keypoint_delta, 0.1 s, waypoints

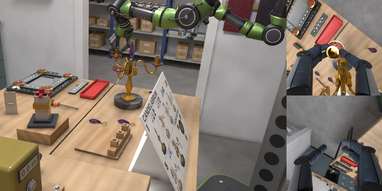R 290 288 1640, -32 91 25, 28 34 -90, 38, tips 0 -28 146, 12 27 146, -12 27 146. L -106 348 1370, -28 93 22, 92 19 36, 25, tips 0 21 145, 12 -21 146, -12 -21 147. Base. Camera 602, 3 39 92, 100 -9 0

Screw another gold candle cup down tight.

R501500501500502495498498503t500501500i500500500m500499500 L513500526462499475491496427t500502499i500500500m500500500 B500500500
